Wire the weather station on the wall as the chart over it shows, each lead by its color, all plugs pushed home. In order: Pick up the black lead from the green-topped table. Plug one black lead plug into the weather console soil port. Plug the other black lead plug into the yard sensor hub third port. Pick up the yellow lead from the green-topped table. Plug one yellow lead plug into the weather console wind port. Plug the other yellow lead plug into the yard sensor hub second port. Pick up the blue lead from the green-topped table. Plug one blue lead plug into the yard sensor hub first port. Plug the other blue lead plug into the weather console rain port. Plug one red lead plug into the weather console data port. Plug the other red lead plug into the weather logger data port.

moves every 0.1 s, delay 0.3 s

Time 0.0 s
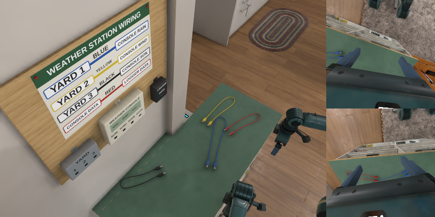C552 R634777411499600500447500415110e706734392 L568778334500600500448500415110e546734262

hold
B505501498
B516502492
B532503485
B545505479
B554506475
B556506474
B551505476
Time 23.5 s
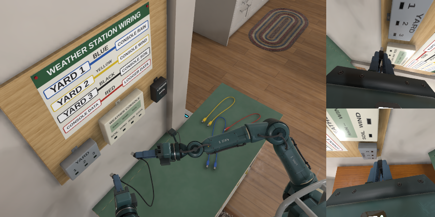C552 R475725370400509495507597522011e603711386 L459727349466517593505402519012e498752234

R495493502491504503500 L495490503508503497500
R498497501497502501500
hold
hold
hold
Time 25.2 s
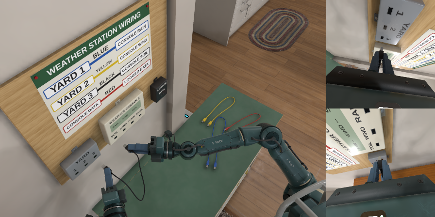C552 R468719375400501506501600500011e596715383 L452719354473500596500400500012e496756242

hold
hold
hold
hold
R500500501 L500500500
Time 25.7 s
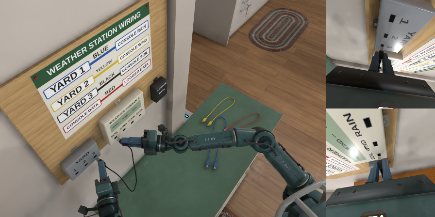C552 R463719381400501506501600500011e592718382 L446720359473500596500400500012e495756250

hold
R500500501
hold
hold
R498500502 L497500502
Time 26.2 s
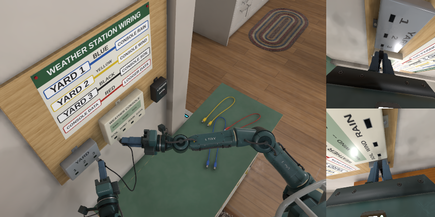C552 R463718381400501506501600499011e592718382 L446720359473500596500400500012e495756250

R496499504 L495500504
R496500503 L496500505
R497500501 L497500503
R497500500 L499499503
R496500501 L499499503
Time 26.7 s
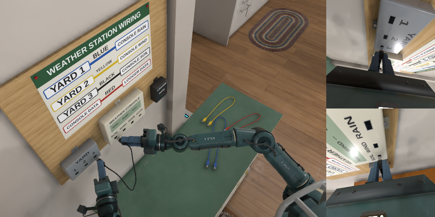C552 R462718382400501506501600499011e591718381 L445720360473500596500400500012e495756251

R497501502 L498500503
R497500502 L497500502
R497500503 L496501503
R496500504 L495501503
hold
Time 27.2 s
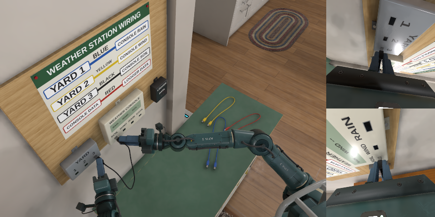C552 R460718383400501506501600500011e590719380 L444720362473500596500400500012e495756253

hold
hold
hold
hold
R496500506 L495502503
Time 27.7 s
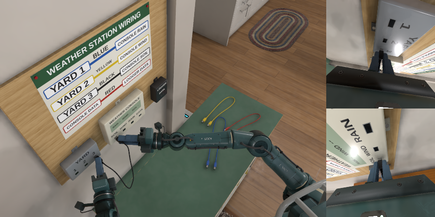C552 R459718383400501506501600499011e589720379 L443720363473500596500400500012e495756255

R494500509 L492503505
R493500511 L490504506
R492501513 L489505507
R492501512 L489505507
R492501512
hold
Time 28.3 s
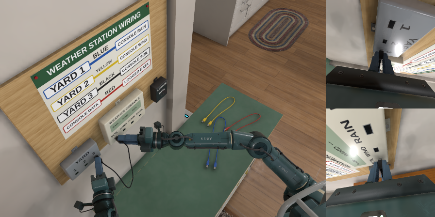C552 R459718384400501504501600499011e588721378 L443720363474500597500400500012e495756257

hold
hold
hold
R498500505 L497503501
R503500500 L501501498
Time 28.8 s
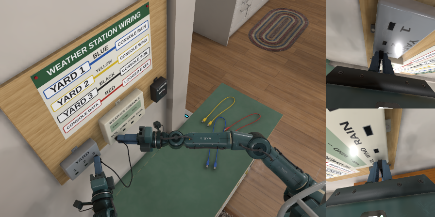C552 R458718384400501504501600499011e587721378 L442720364474500597500400500012e495756258

R504500499 L502501498
L502501498
hold
hold
L502501498499500500511
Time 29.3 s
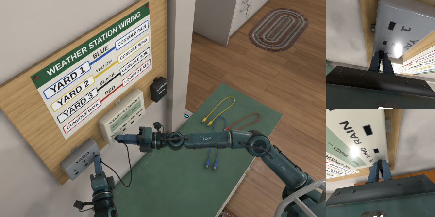C552 R458718384400500506500600499011e588720379 L442720364473500596500400499012e495756256

hold
hold
hold
hold
hold
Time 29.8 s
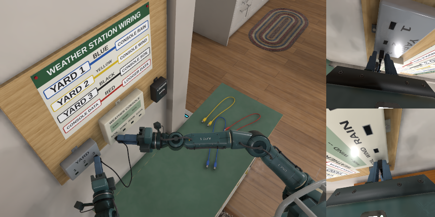C552 R458718384400500506500600500011e588721379 L442720363473500596500400500023e495756255

hold
L501498500
L502497500
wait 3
R501500503
R498500506
R495501509
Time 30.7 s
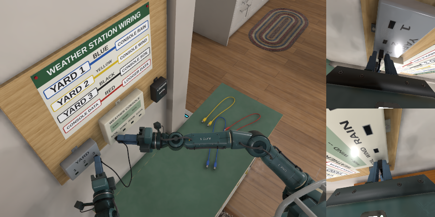C552 R458718384400500506500600500011e588721379 L443720363473500596500400500023e495755255

R493501512 L499501501
R494501511
hold
hold
R499500505
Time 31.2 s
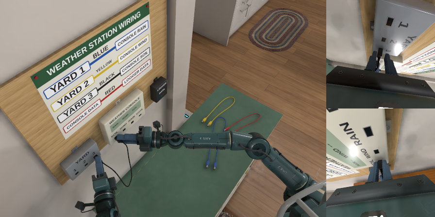C552 R458718384400501504501600500011e587722377 L444719363473500596500400500023e495755255

R503500500
R503500499
R503500499
hold
hold
R503500499500500500511
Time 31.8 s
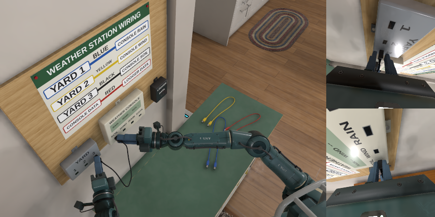C552 R458718384400500506500600500011e588721378 L443720363473500596500400500023e495755255

hold
hold
hold
R502501500 L500500497
R506500500 L502499492
R516500501 L505499483
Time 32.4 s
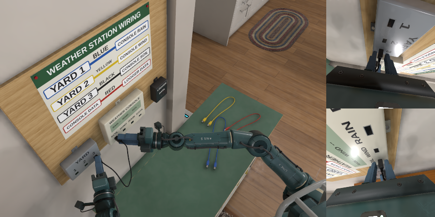C552 R459718384400500506500600500022e589721379 L443719363473500596500400500023e495755255

R528500499 L508500472
R536504502500499500503 L516503469500500500515
R538511509500499501500 L527508475
R531517516500496505500 L530512485497501502500e506499468
R520516520500491510500 L525512493494502506500
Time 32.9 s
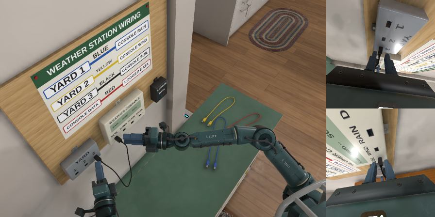C552 R466719384400500506500600499022e595718386 L445719356473500596500400500023e495756247

R514517527501489513500 L520512498492502509500
R515520535502488513500 L519515500491502510500
R518523542504489510500 L520515501490502509500
R521526545506491505500 L518514502491502509500
R523528543507492501500 L517514503492502508500
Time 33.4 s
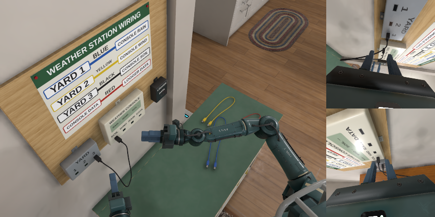C552 R481726393401488495488599500025e608740409 L458725348474505596508401507038e498757233

R525527540508493498500 L516515504492501507500
R527526539509495495500 L515515504493501507500
R530525538510496492500 L514514505494502507500
R532526536510497490500 L513515505494502506500
R533524535511498489500 L512514506494501505500
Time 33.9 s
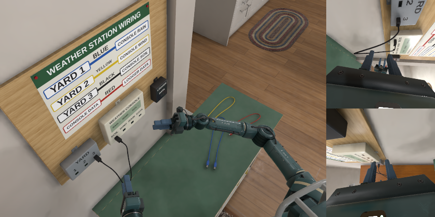C552 R492739415404482477480598508025e617766416 L468733349475517595524406523038e498756230

R536525535511499487500 L511514506494501505500
R537524534511500486500 L512514506494501505500
R537524533512501486500 L511514505494501505500
R538523533512501486500 L510514506495501505500
R539522531511502485500 L509514506495501505500
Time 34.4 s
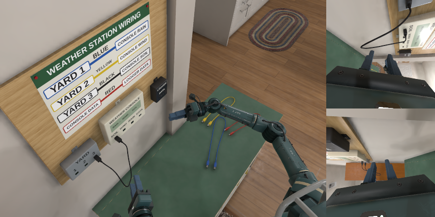C552 R510753435404506471497596527025e630762419 L475741352475525594536412533038e498756231

R539522530511503485500 L509515506495501505500e499497505
R539522530512503485500 L509514506495501504500
R540521530512503485500 L510514506495501504500
R539520529511503485500 L509515506495501504500
R539520529511504485500 L508515507495501505500
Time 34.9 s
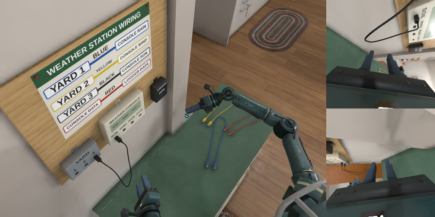C552 R531765453409536479523585547025e641757421 L481749355474532591544420541038e497756234

R540520529511505485500 L508515507495501505500
R540520529511505486500 L509516507495501505500
R540520530511505486500 L509517507495501505500
R540520530511506486500 L508517508495501505500
R540520530510507486500 L508518508494501505500
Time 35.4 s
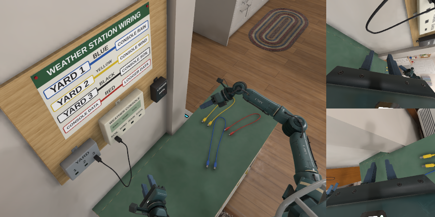C552 R553777469422563496549564560025e650753420 L485757359472538588552428547038e496756237

R540520531511507486500 L509519509494501505500
R541521533512508487500e511498498 L509520510494501506500e499499514
R540522533512509489500e511498498 L509522510494501507500
R540521534512510490500e511504498 L510523511493502508500
R538522535512511491500e507505499 L511526512492502508500
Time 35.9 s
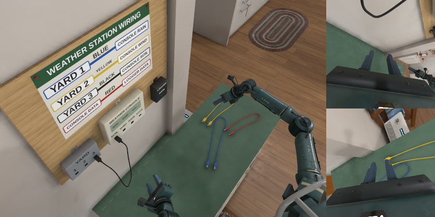C552 R575788486442579519569535563025e656753419 L490767363470544585559439552038e495757243

R536524536513512494500 L511527512492502509500
R533524537514512496500 L511530513492502510500
R530524535514512499500 L512529513491502510500
R526524534515511502500 L513530513491503511500
R521522531516510505500 L513529513491504511500e502503526
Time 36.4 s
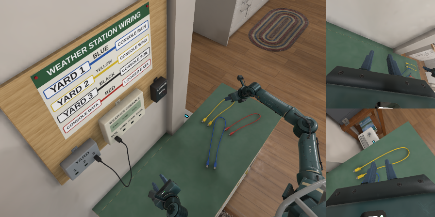C552 R597801505463580547585508553025e661754419 L496780369466550579569456558038e495758253

R517521528516509506500 L513528512491504511500e503501527
R514522523512505505500 L514527511490503512500
R513525519506502503500 L517528510489504513500
R509519513 L514521508492504510500
R505509506 L506510504496502505500
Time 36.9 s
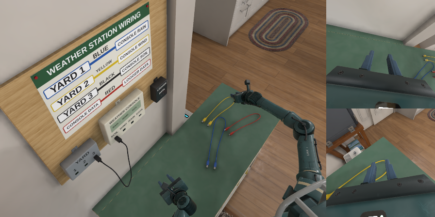C552 R610813523473562573594500535025e661761419 L503796376459555573579482558038e496761267

hold
R500500500
hold
hold
hold
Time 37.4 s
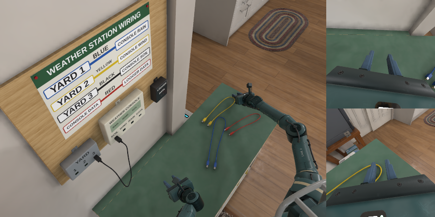C552 R614820528472557577594500534025e656767420 L508805380454557568583501556038e498763277

L500500500
L499501500
hold
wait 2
R496505500
R493510500
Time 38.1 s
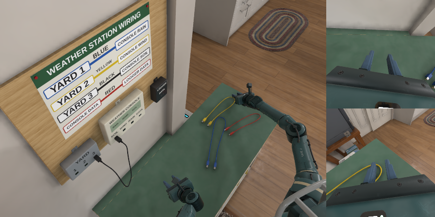C552 R614821528472557577594500534025e656767420 L508805380454557568583500556038e498763276

R494513500
R499513500
R500511500
R500509500
R500505500
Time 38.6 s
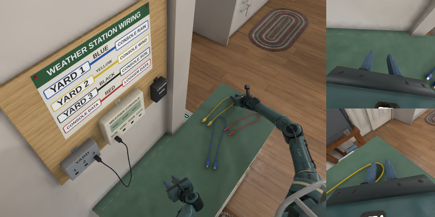C552 R612825529472557577594500534025e653769420 L508805380454557568583500556038e498763276

hold
L500501501
hold
R500505500499500499474
R500504500
R500503500
